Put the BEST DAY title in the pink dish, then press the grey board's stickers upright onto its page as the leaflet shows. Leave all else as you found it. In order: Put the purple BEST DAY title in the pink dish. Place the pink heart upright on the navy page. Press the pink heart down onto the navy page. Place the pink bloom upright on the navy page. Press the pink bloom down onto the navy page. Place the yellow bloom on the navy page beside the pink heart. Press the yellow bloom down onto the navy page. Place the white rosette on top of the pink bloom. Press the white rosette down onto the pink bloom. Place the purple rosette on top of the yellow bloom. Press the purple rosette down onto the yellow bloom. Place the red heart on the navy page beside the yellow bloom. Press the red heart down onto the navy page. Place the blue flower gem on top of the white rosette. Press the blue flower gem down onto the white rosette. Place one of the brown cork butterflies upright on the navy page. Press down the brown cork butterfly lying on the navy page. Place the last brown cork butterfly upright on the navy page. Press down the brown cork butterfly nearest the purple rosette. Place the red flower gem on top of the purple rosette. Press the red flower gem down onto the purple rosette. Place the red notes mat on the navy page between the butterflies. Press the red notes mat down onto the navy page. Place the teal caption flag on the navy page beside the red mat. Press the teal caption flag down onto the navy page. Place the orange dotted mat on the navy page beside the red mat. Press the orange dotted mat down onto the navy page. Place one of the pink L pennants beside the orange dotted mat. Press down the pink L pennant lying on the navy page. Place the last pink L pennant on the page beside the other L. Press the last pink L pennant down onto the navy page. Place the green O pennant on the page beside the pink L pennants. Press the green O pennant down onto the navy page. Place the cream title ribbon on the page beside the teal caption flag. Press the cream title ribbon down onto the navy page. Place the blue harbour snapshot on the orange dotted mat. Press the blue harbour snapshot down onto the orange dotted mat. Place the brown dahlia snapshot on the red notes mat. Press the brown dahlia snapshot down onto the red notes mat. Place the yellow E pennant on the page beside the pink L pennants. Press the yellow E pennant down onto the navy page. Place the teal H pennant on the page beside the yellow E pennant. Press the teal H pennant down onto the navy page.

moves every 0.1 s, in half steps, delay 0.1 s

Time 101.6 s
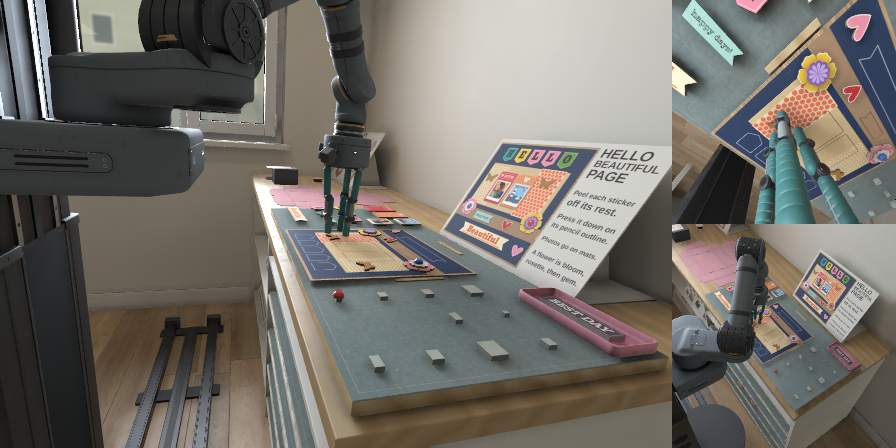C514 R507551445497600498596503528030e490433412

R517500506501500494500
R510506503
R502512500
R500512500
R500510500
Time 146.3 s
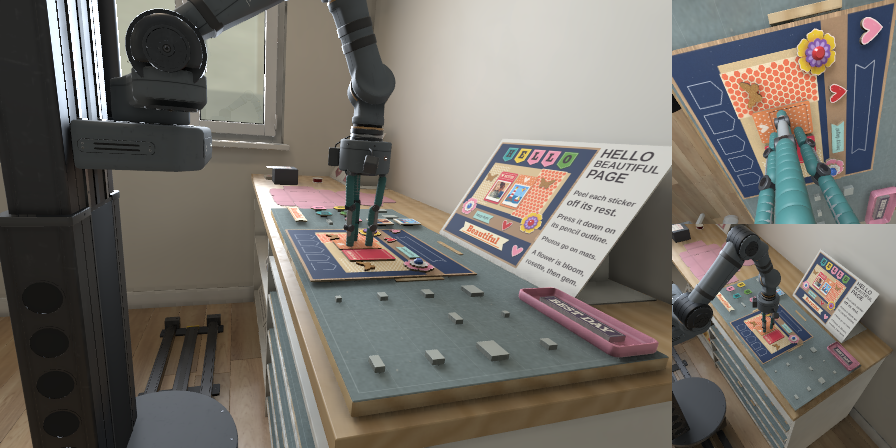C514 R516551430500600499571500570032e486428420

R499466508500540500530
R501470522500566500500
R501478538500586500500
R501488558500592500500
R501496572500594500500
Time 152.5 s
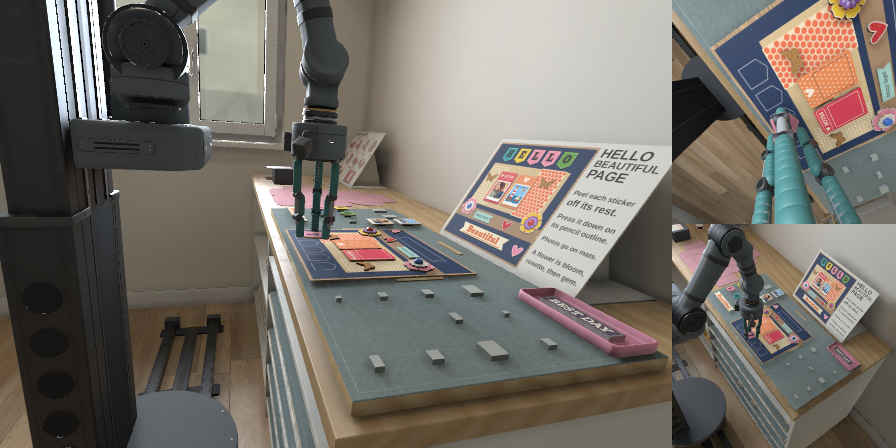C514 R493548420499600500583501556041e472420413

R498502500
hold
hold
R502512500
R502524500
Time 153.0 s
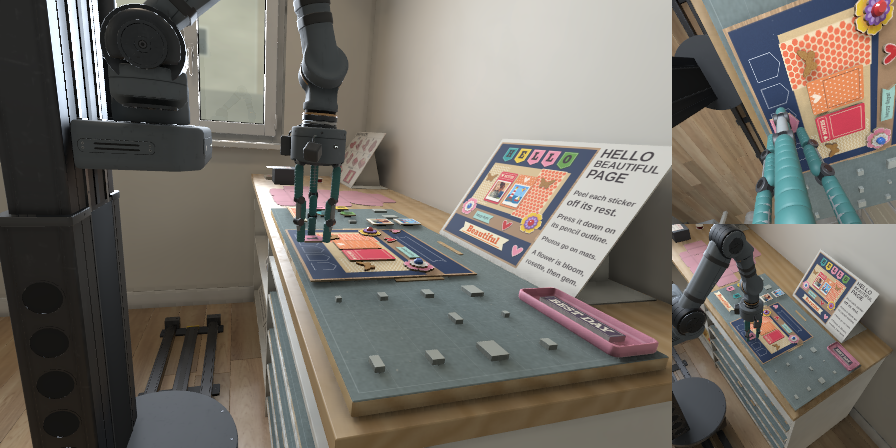C514 R493549420499600499578501563041e473421413

R500524500
R500516502
R500508500
R500504500502500498510
R500502500502500500508
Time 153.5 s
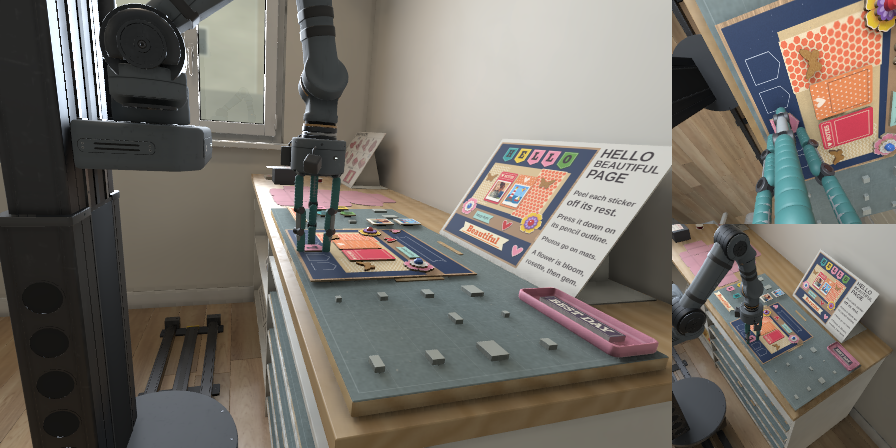C514 R493553420499600499578501563041e476424414

R500502500
hold
hold
hold
R500490500
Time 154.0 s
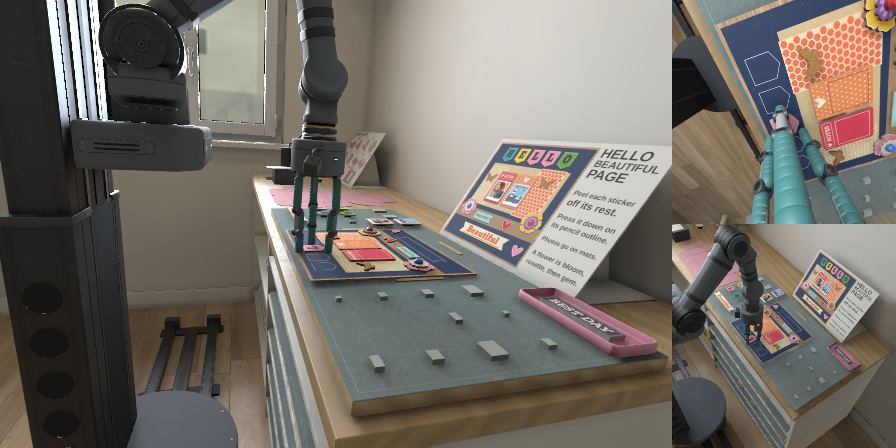C514 R493554420499600500578501563049e476424414

R500484500
R505488505
R509496511500500500479
R512500513
R512500513
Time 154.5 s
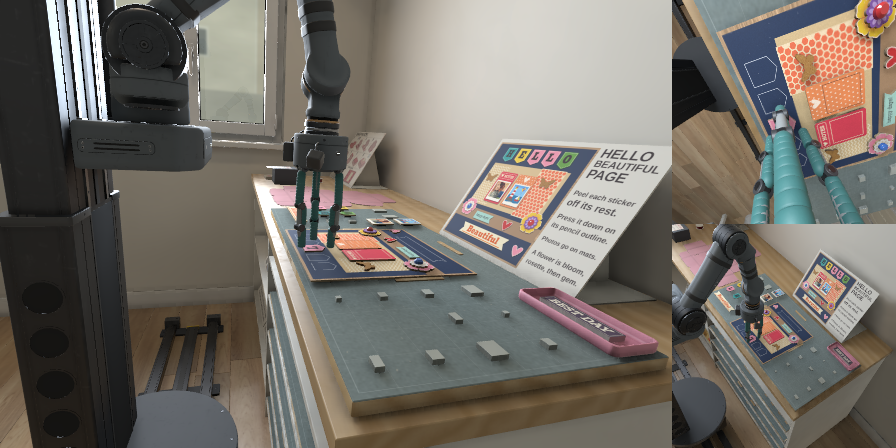C514 R495551422499600500578501563045e475423415

R512500513
R511500511
R507506507
R502512502
R500512500
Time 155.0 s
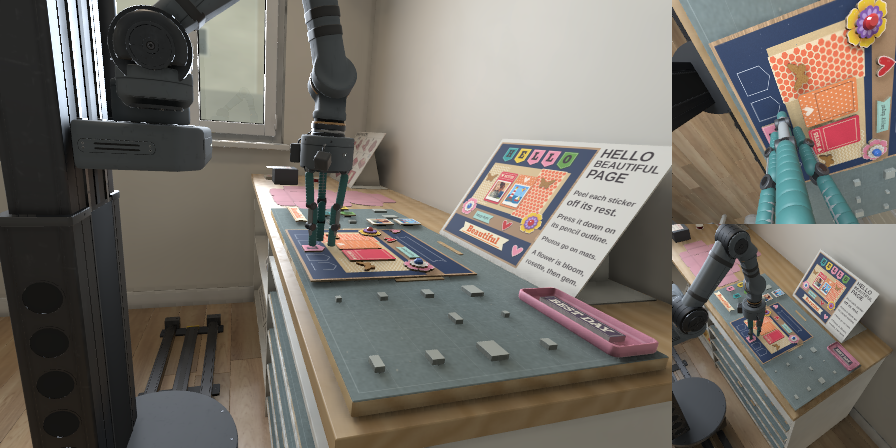C514 R497553424499600500578501563028e477424416

R500510500
R500508500
hold
hold
R500492500
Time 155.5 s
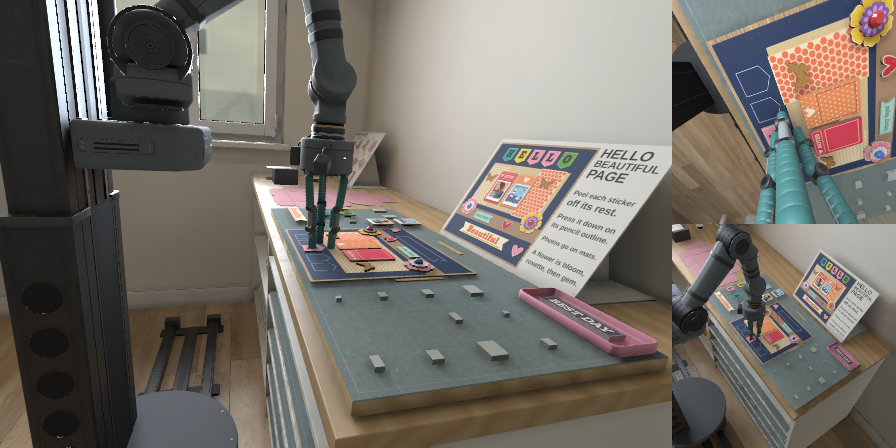C514 R497553424499600499578501563028e478425417

R500476502500502498500
R499462510500522498500
R498456529500546500534
R496468565500572500500
R497486601500592500500
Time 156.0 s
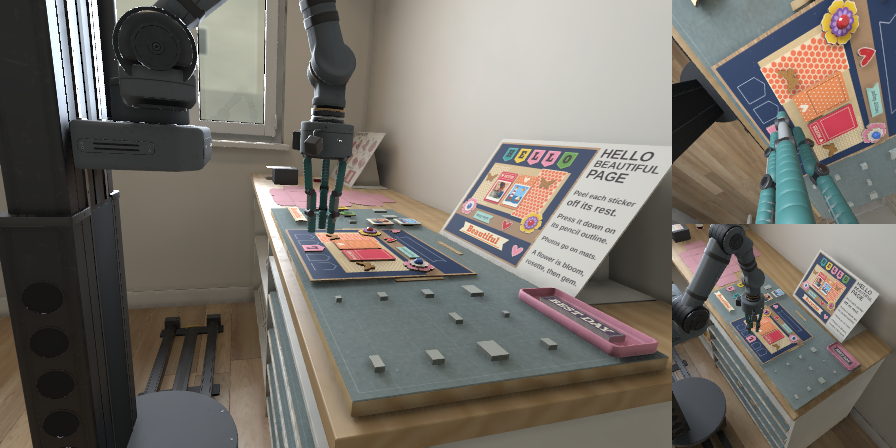C514 R497545428500600500591500542030e473419417

R495496620500602502500
R493500624500604502500
R491500624502604500500
R492500626502604500500
R492500626502604500500
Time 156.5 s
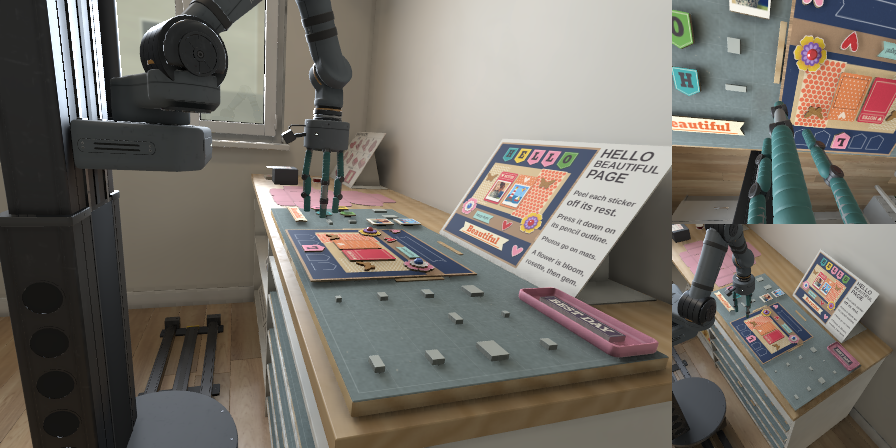C514 R495544461499600500586500450062e473421436

R492502626502604500500
R491500624502604500500
R493500624502604498500
R493500624502604498500
R493502622502602500500
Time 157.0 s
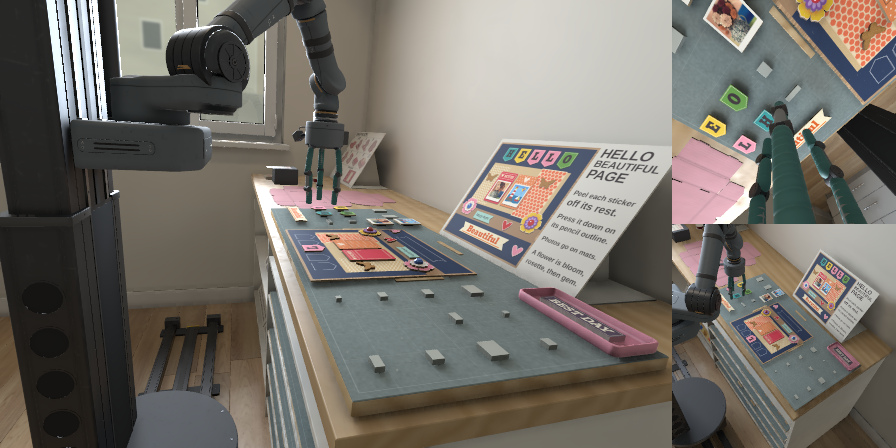C514 R493544499500600500495500400062e473428463

R493506608502604500500
R495510585502600498500e496550545
R498516549502580498500
R500522516502558498500
R502516504502532500500
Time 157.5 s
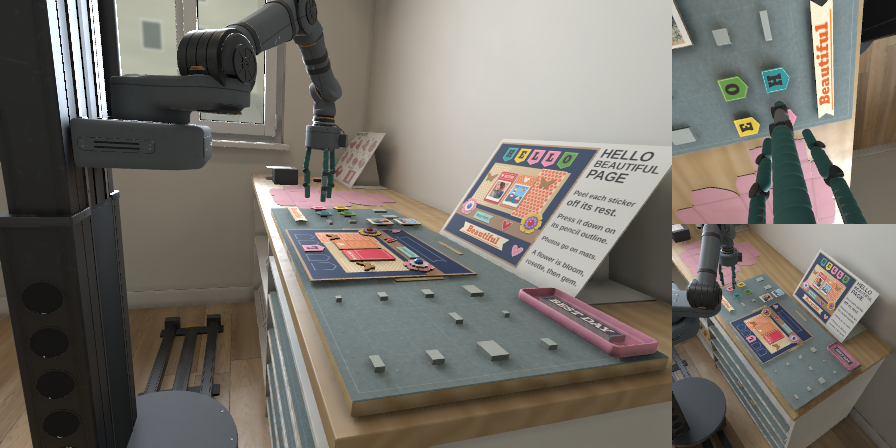C514 R492547518500600499427500431062e473437475

hold
hold
hold
R500512498500498500489
R498522498
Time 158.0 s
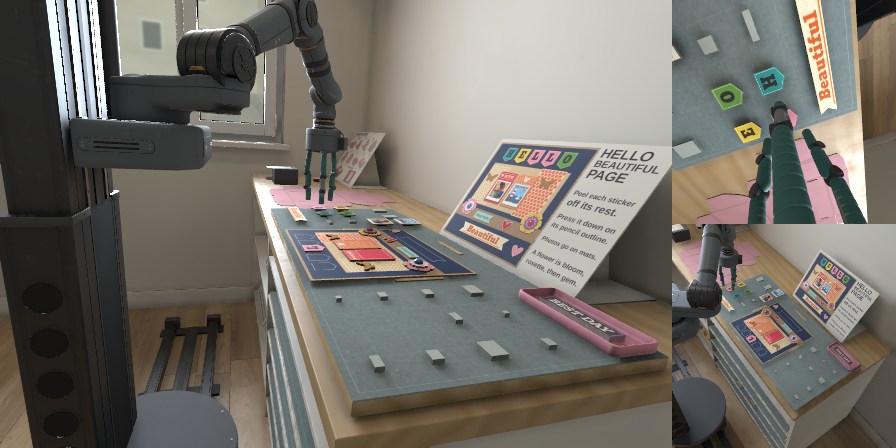C514 R493548518500600500421500438062e473439475

R498522498
R498516500
R500510500502498500500
R500506500
R500502500500500500500
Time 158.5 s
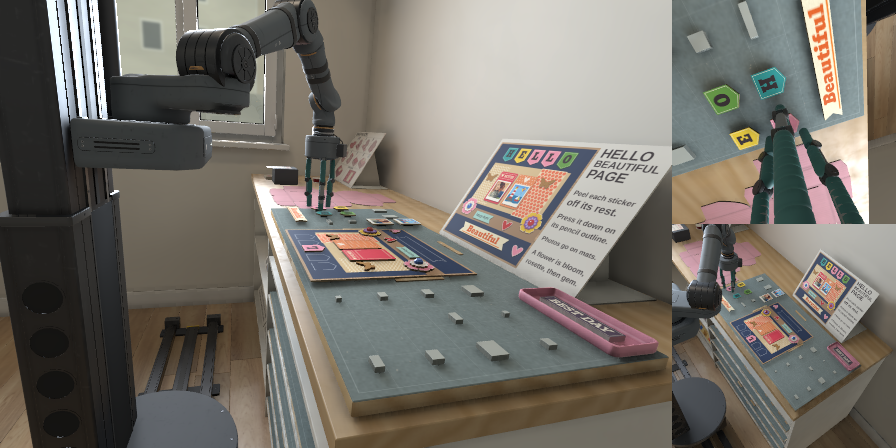C514 R492553518500600501422500437051e474441476

hold
hold
R500500500500500500485
hold
hold
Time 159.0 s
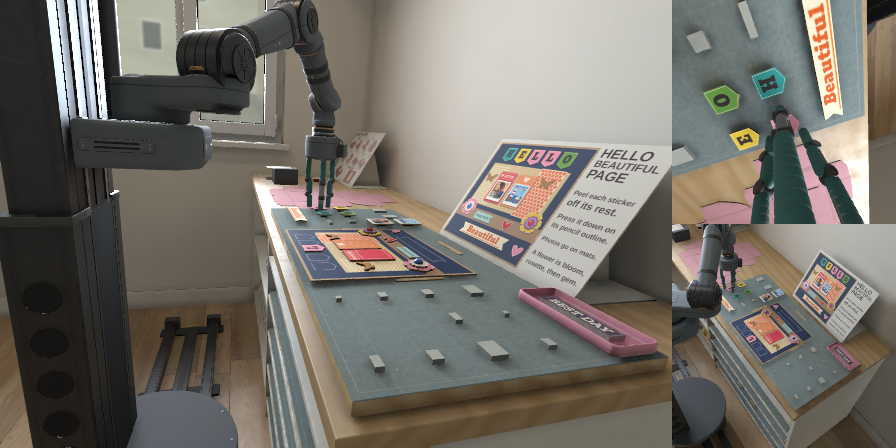C514 R492553518500600500422500437047e474442476

hold
hold
hold
R500500498500500500494
hold
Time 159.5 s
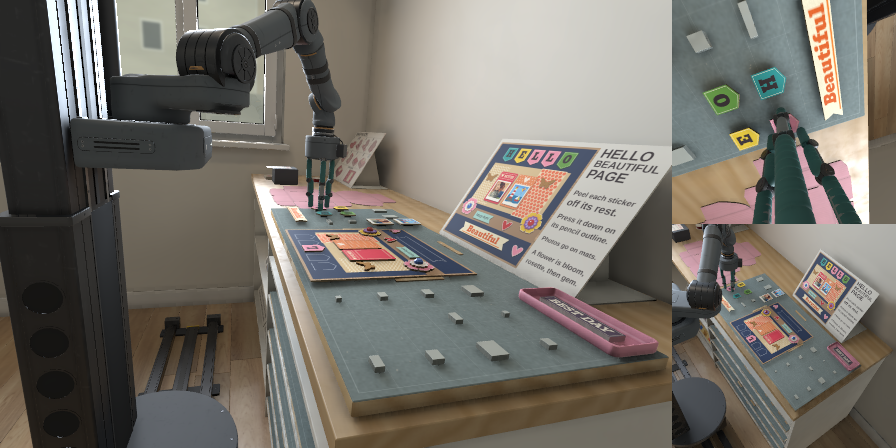C514 R492553518500600500422500437041e474442476

hold
hold
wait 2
R500488500
R500476500500496500500
R501464490500478500500
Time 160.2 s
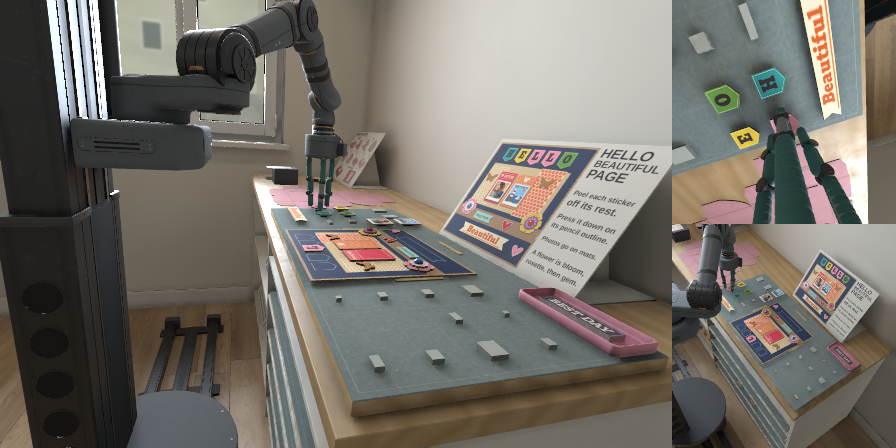C514 R492550518500600501423500436041e473440475

R501460476500456500500
R499470440500430500500
R498486405498408500500
R498496387498398500500
R499500381498398500500
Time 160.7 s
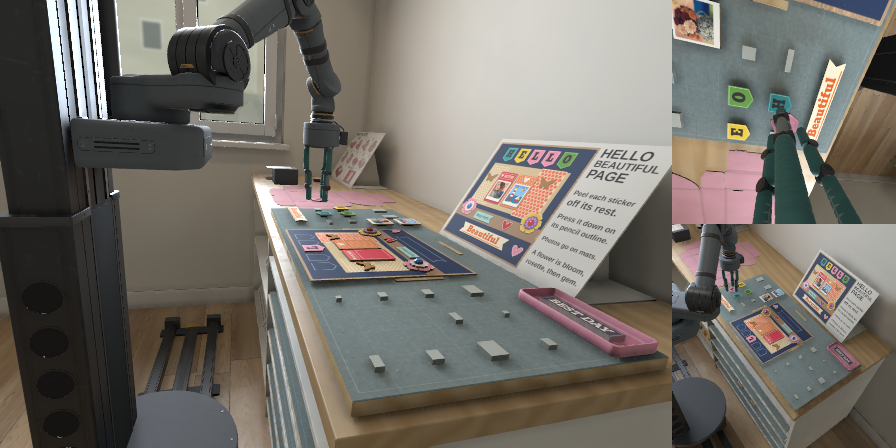C514 R492544499501600501483501401041e471429461

R499500381498398502500e497474424
R499500383498398502500
R498500383498396500500
R499500383498396500500
R499500381498396500500
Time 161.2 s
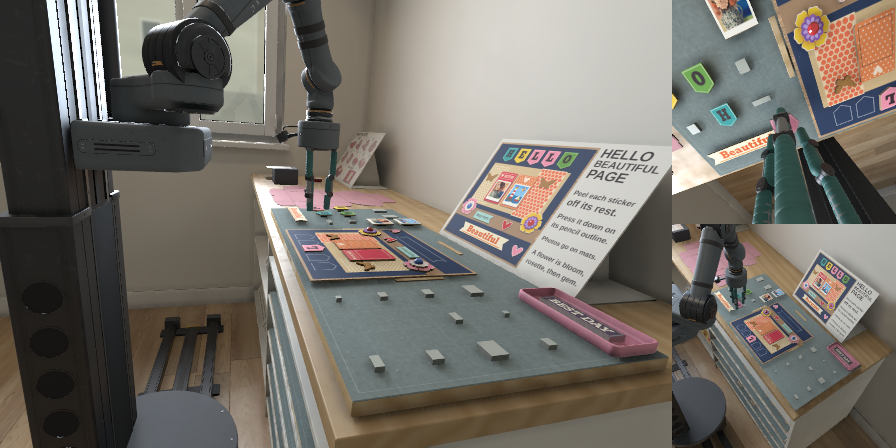C514 R491544470500600502565501424041e470423444

R499500381498398500500
R498500383498398500500
R498502387496396500500
R500508407496396500500
R501514429498400500500e507506461
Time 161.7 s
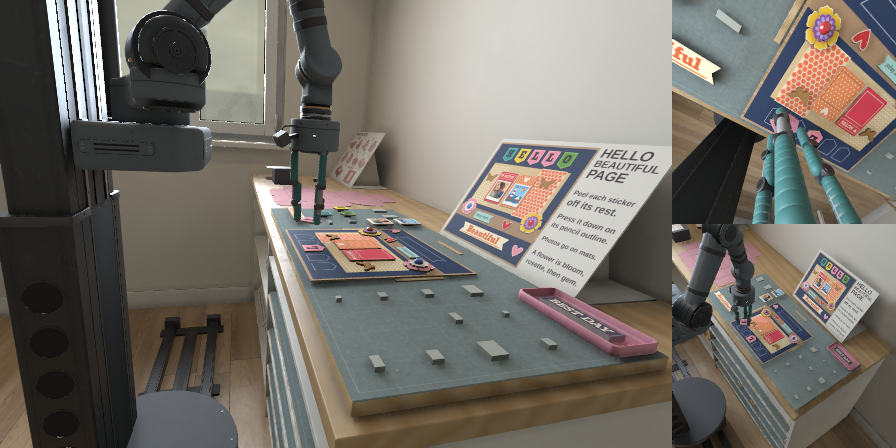C514 R490545438500600501599500512041e469418425

R501520460498418500500
R498520484498440498500
R500514498498468498500
hold
hold
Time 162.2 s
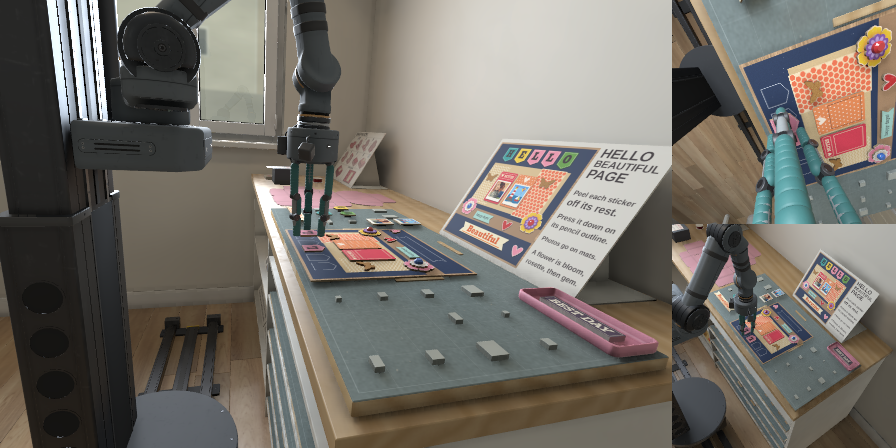C514 R490549431500600500578501563041e472420421

R500498500500500500500
R500502500
R502512500
R502520502
R500520502
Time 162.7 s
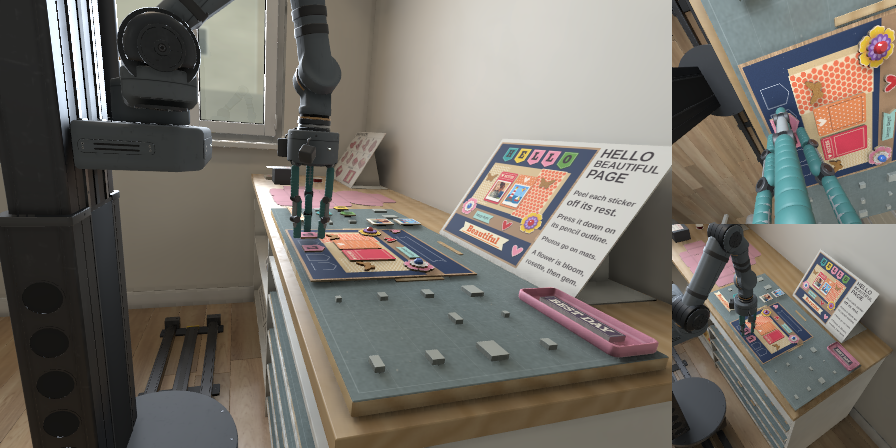C514 R490551431499600499578501563041e474422422

R500514500
R500508500
R500506500500498500510
R500504500500498500504
R500500500500500500500
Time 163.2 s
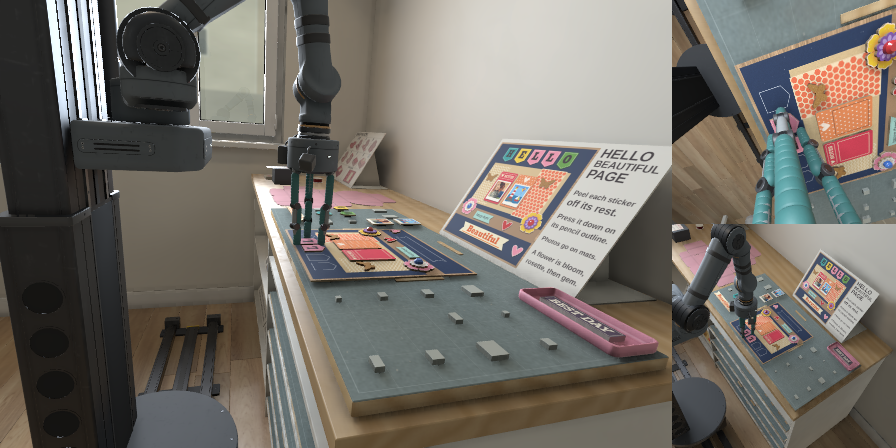C514 R490554431500600499577501564045e475424423

hold
hold
hold
R500492500
R502484502
R507488507
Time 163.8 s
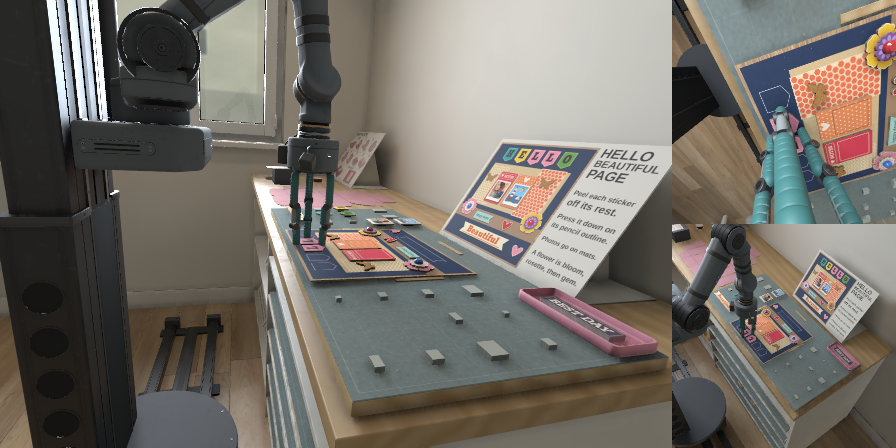C514 R490553431500600499577501563045e475423423

R514496514500500500483
R519500520
R519502520
R509506511
R504510503
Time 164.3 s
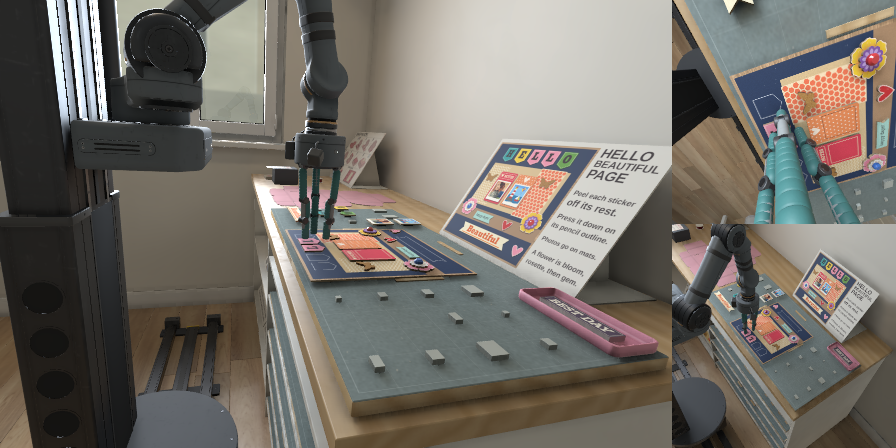C514 R494552435499600499577501563028e476423425

R500512500
R500512498
hold
hold
hold
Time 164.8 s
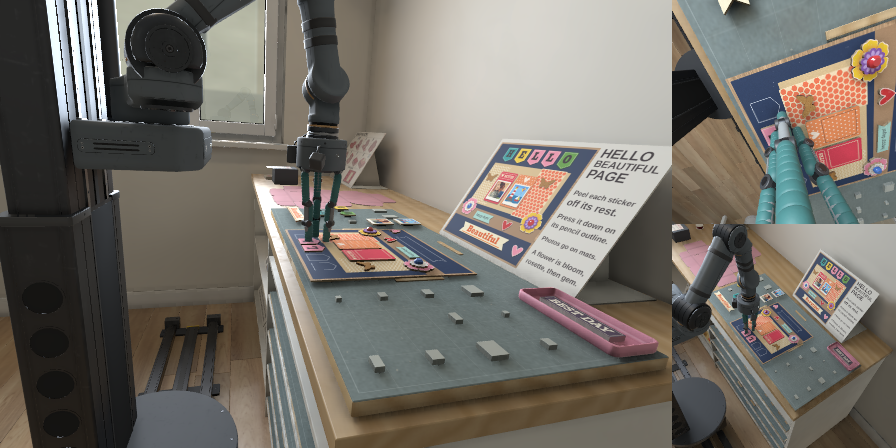C514 R494553435499600499577501563028e477424426

R500492500
R500478500500504500500
R501464506500522500500
R504460516500546500534
R511470543500572500500
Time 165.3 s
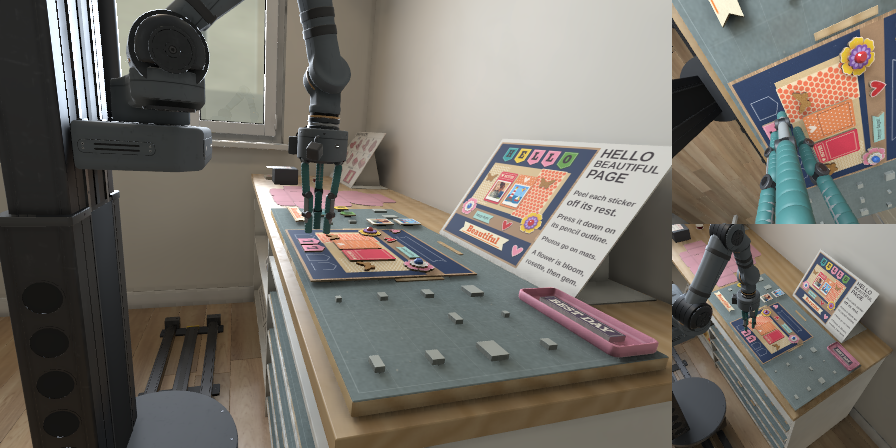C514 R495546436499600499587501549030e473420424

R519482570500592500500e500502534
R525492590500602500500e508510547
R526498597500604500500e515520555
R527500599500604500500
R527502599502602498500
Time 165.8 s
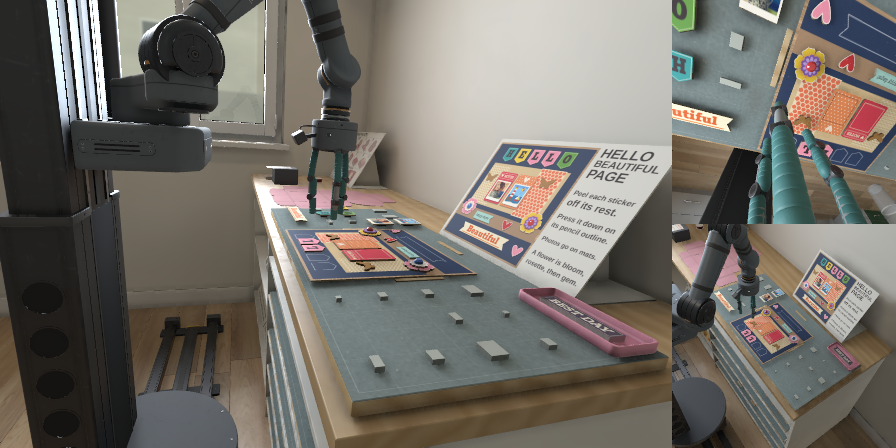C514 R501544460499600499591501458062e476423437

R527502599502602498500
R527500599502604500500
R527500599502604500500
R527500599500604498500
R526500597500602498500
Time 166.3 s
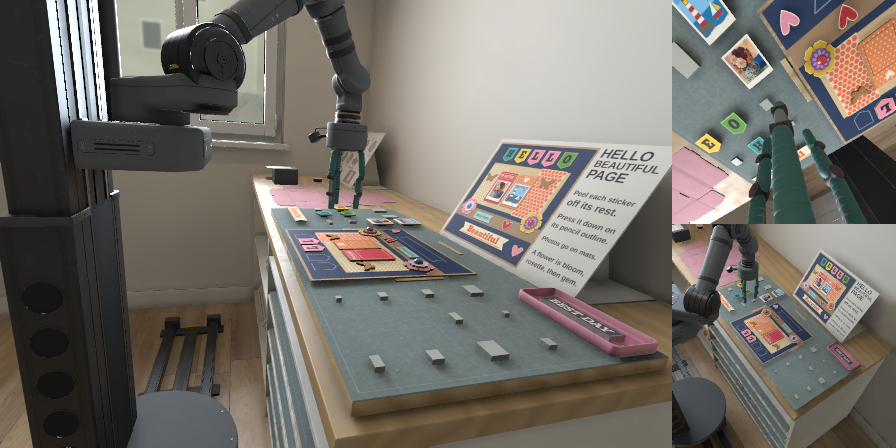C514 R509544487499600500515500401062e482430455

R524502592502602498500
R519506572502602498500e509530543
R514512551502600498500e508532531
R509518527502582498500
R503518510502558498500
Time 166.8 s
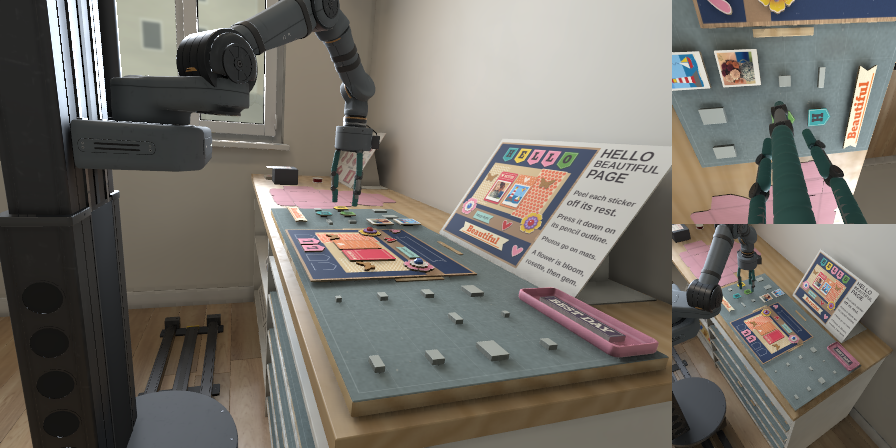C514 R514546504499600500435500424062e485437466

R502512502502530498500
R500504500
R500500500500500500500
hold
hold
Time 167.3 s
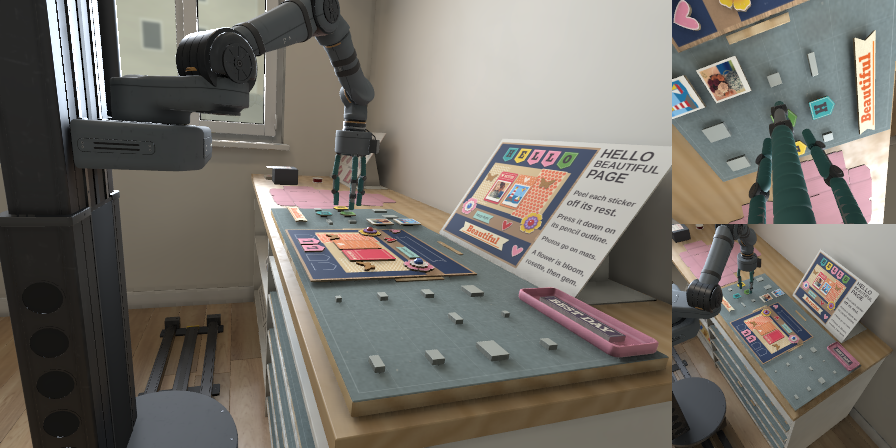C514 R514548505500600500422500438062e485439467

R500512500500500500489
R500522500
R500522502
R498516502500498500500
R498510500
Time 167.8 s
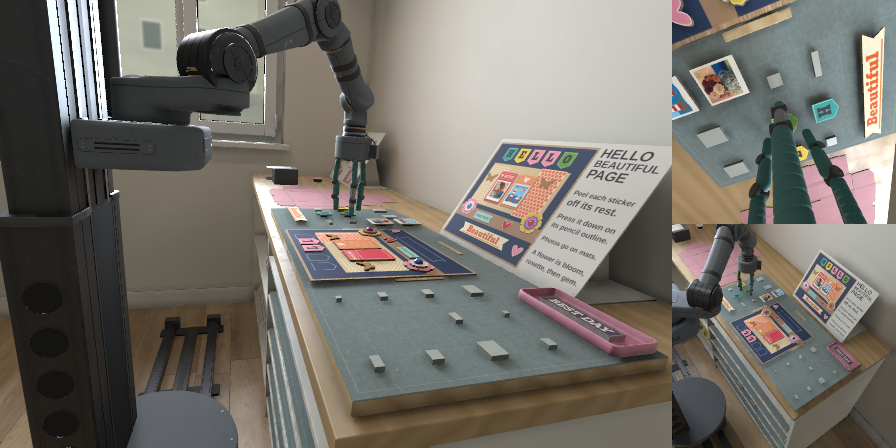C514 R514552505500600500422500438062e486441469

R500506500500500500500
hold
hold
hold
R498500500500500500485
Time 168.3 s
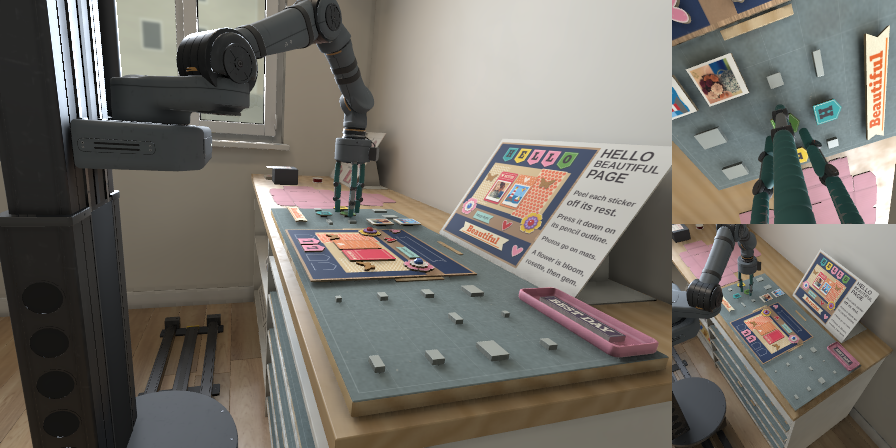C514 R514553505500600500422500437051e486442469

hold
R500500500
hold
hold
R500500500500500500494
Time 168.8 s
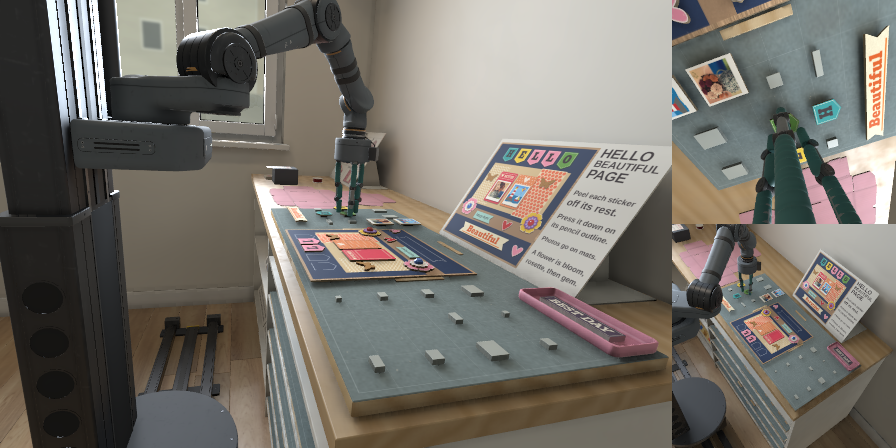C514 R514553505500600500422500437041e486442469

hold
hold
R500488500
R500476498500496500500
R497466494500478500500
R494464485500456500500
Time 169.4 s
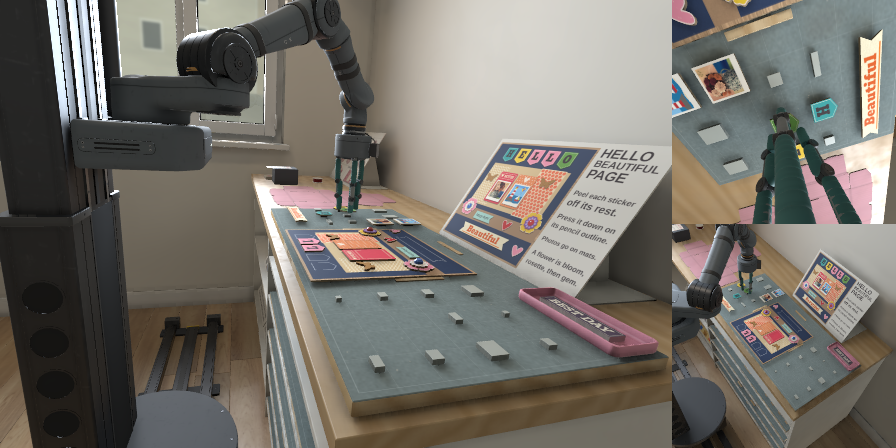C514 R514548505500600501427501432041e485438467

R485472462500428500500
R474482437500408500500
R468492419500400500500
R465498412498398502500
R462500408498398502500
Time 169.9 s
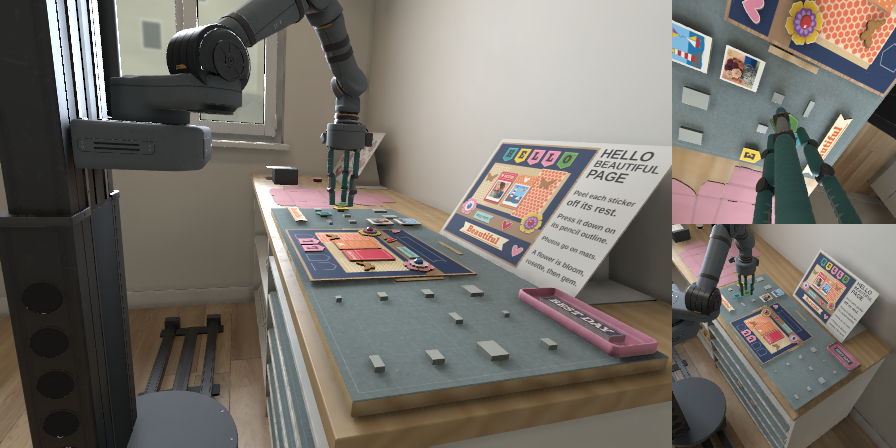C514 R506544487501600501502501400041e480429455

R462500408498398502500e474472437
R462500408498398502500
R462500408498396502500
R463500410498396502500
R463500410498398502500
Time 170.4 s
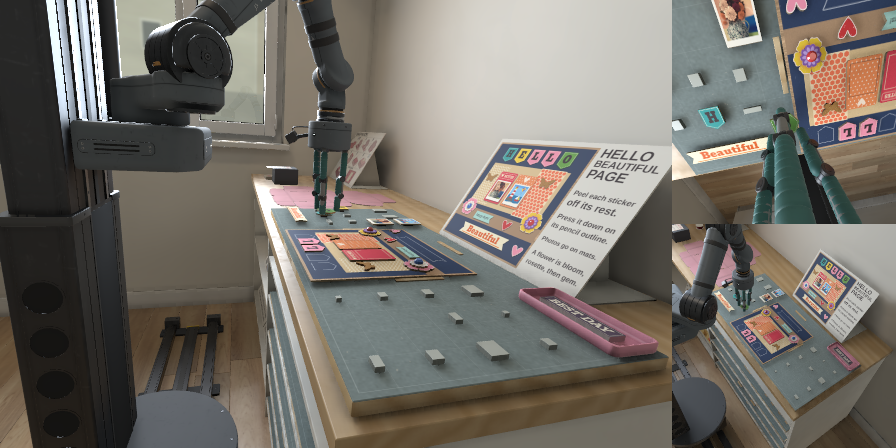C514 R496544462500600501584501446041e473421439

R465500412498398500500
R467500417498398500500
R474508437498396502500
R483518458498400502500
R491522479498418500500e504512503
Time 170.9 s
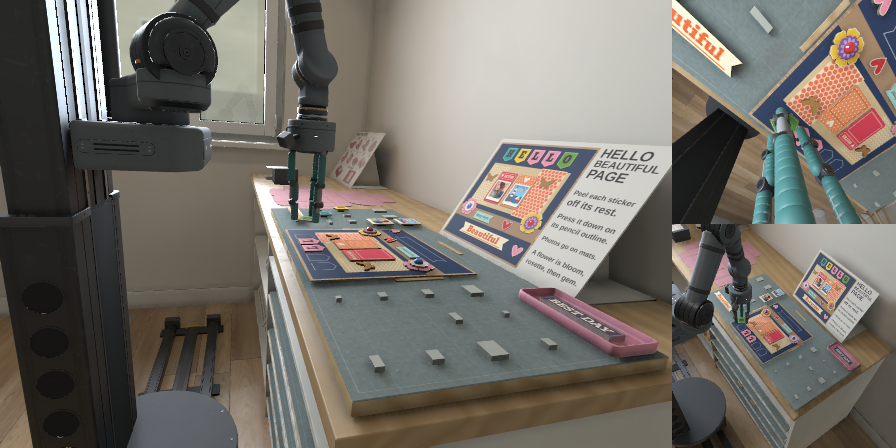C514 R488546443499600500592500539041e470418429

R497518492498442500500e505512505
R500508498498470500500
R500504500
hold
R500500500500500500500
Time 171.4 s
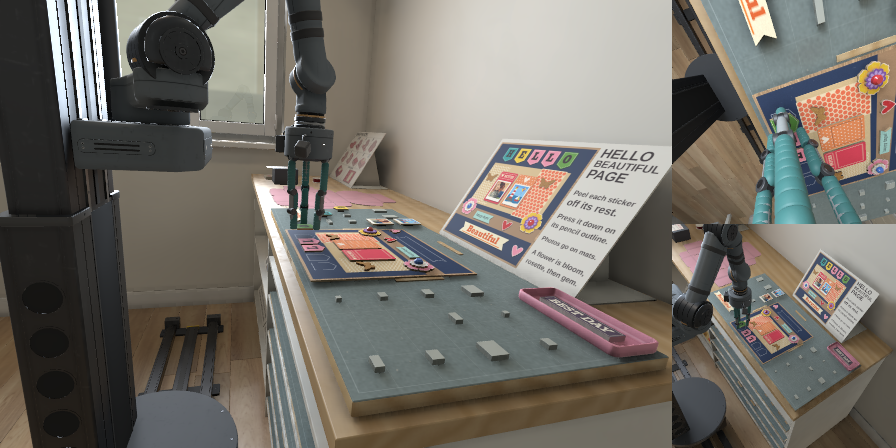C514 R487549442499600499578501563041e471420430

R500498500
hold
R500502500
R500512500
R500522498502498500500
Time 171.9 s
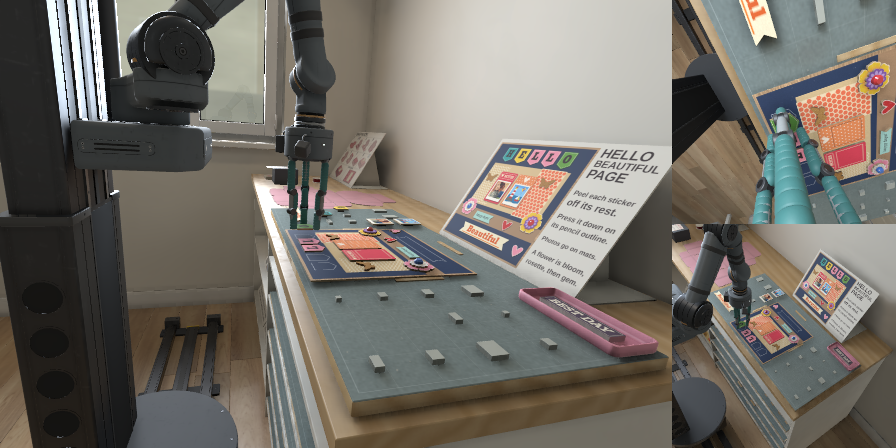C514 R487550442499600499578501563041e471421430

R502522498
R500516498
R500508500
R500504502500500498510
R500502500500500500504
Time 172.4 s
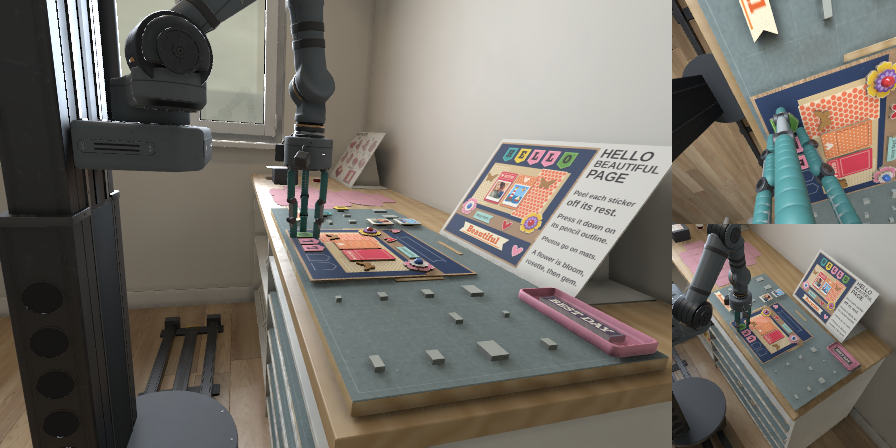C514 R487553442500600500577500563041e474423432

hold
hold
hold
hold
R500492500
R502484502
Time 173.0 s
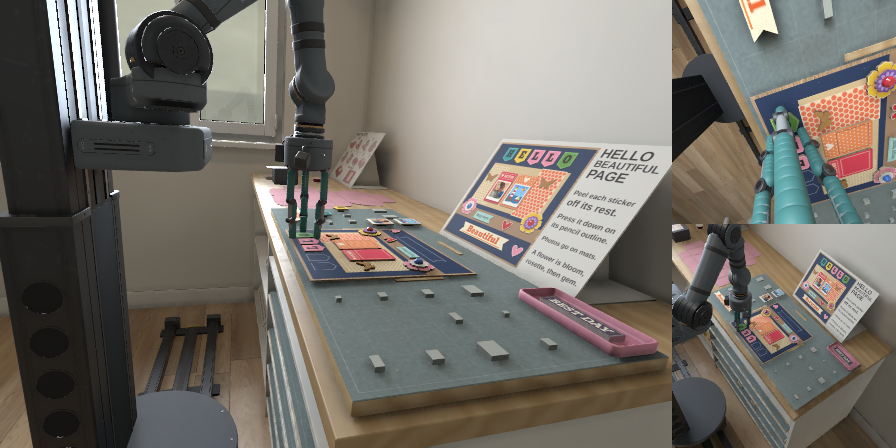C514 R487553442499600500577501563045e473423431

R507486509
R514496516500500500483
R519500520
R518502518
R509506509
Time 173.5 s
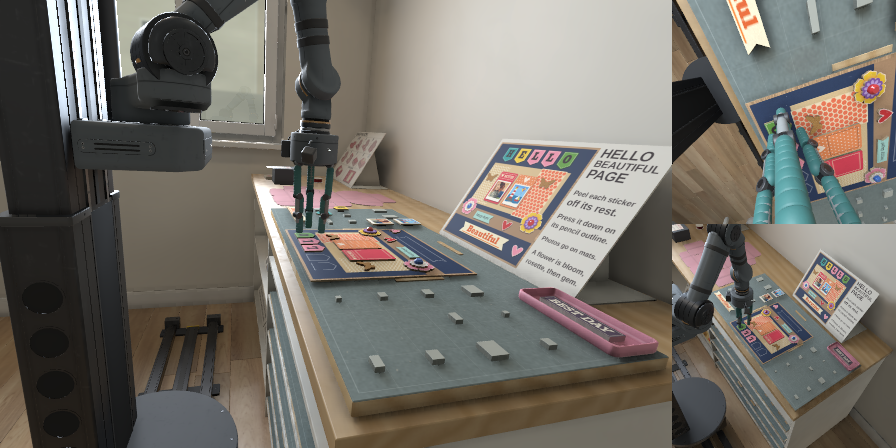C514 R491551446499600500577501563032e474423433

R504510503
R500512502
R500512500
hold
hold
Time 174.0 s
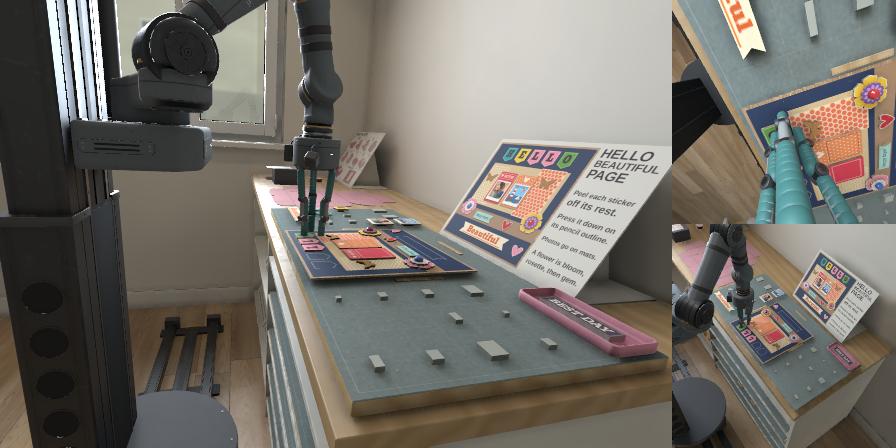C514 R491553446499600500577501563028e476424434

R500506500
hold
R500508498
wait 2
R500492500
R500474500
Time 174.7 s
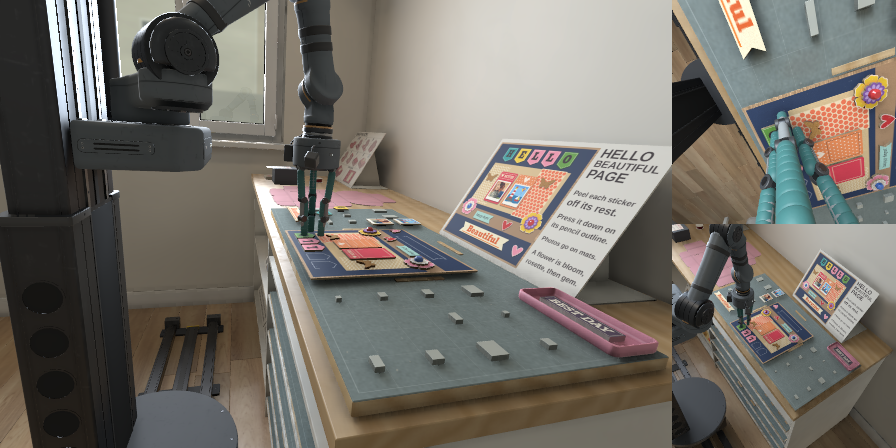C514 R491553446499600499577501563028e476424434

R497460506500494498500
R493456521500486498537
R482470553500476500500
R472486584500470500500
R467496603500468500500
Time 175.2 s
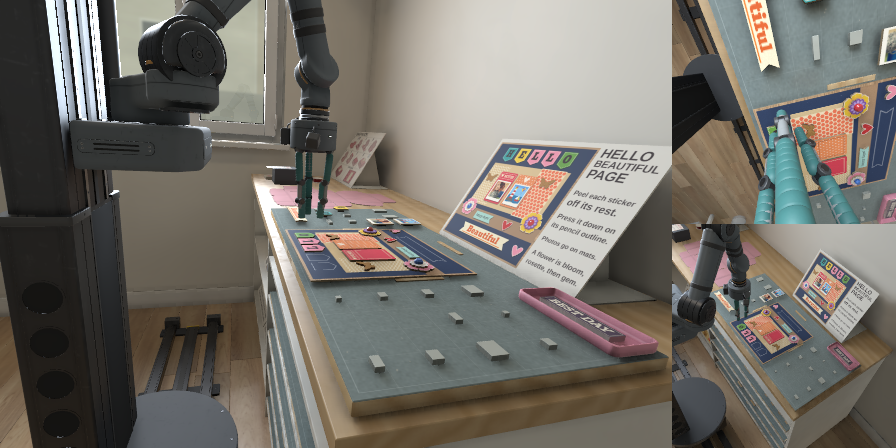C514 R488544454500600500568500573037e470418434

R463498607500468500500
R461500608502468500500e480514567
R463502603502468502500e484516564
R470506586502468502500e491516558
R478512567502468500500e492514547
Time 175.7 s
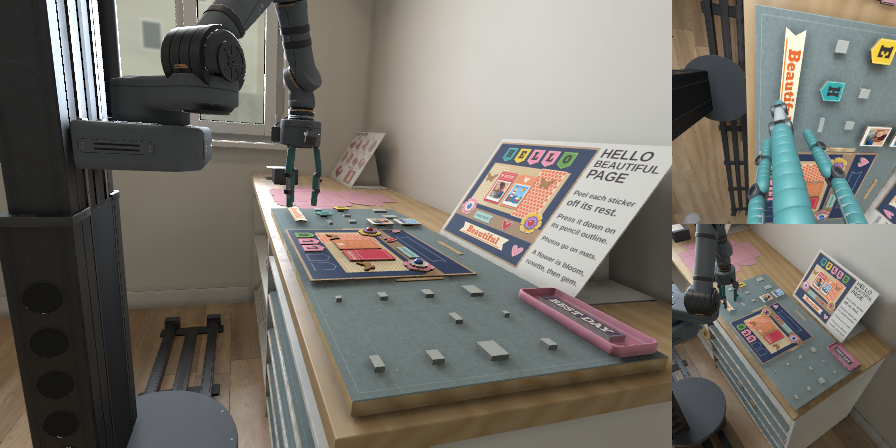C514 R479544483500600500543500590065e465420453

R487518538502474500500e496518531
R494520515502482500500
R500514502502490500500
hold
hold
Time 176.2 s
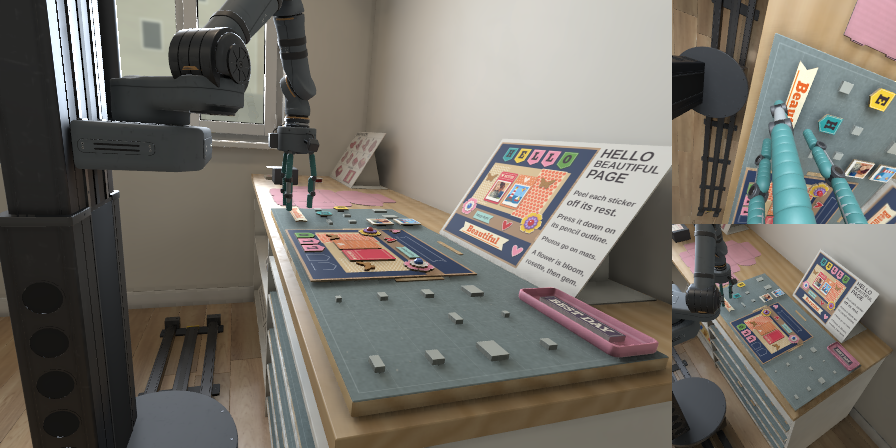C514 R477548490501600500526500597065e465424461

hold
R500510500500502500492
R500522500
R500522500
R498516500
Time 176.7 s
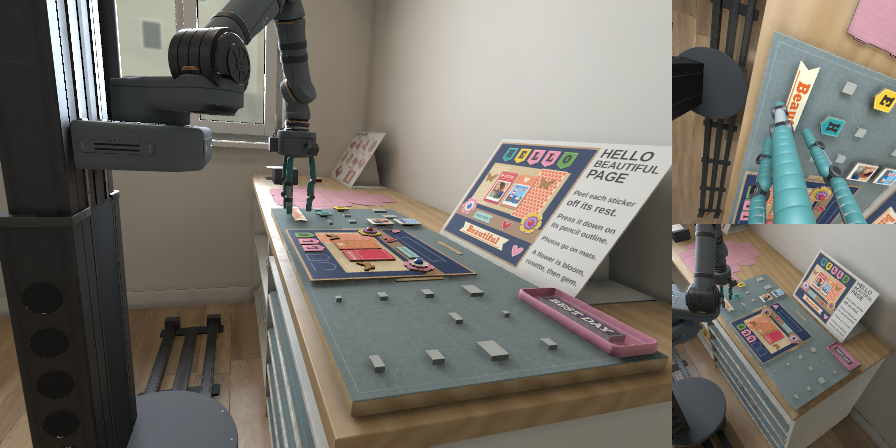C514 R477552490501600500527500596057e465427463

R498510500
R500506500
R500502500500500502500
hold
hold
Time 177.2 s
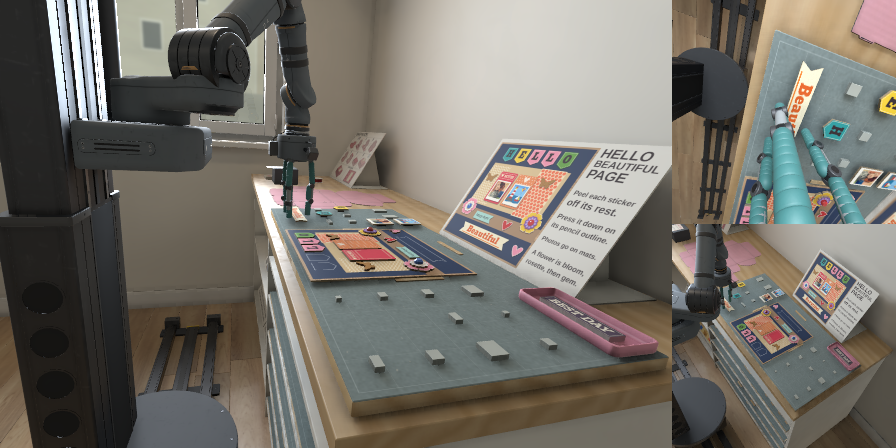C514 R476553490500600500527500596057e466428464

R500500500500500500483
hold
hold
hold
hold
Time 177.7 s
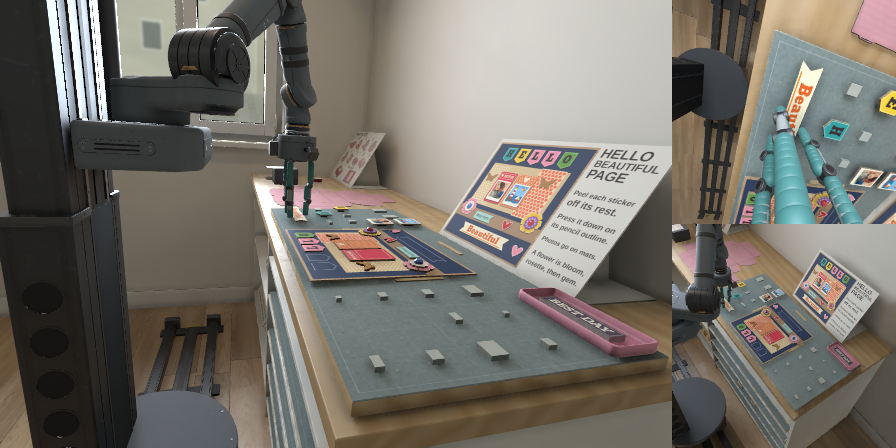C514 R476553490500600500527500596044e466428464

hold
R500500500500500500495
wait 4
R500488500
R502476498500504500500
R509464493500522500500
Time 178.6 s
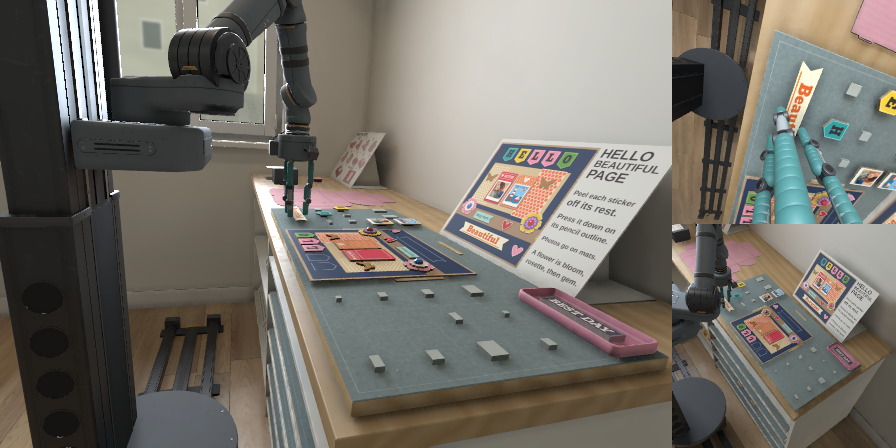C514 R476551490500600501527500596043e466426463

R522458485500544500500
R552470465500572500500
R580488448500592500500
R597498437500600500500
R600500433500602500500
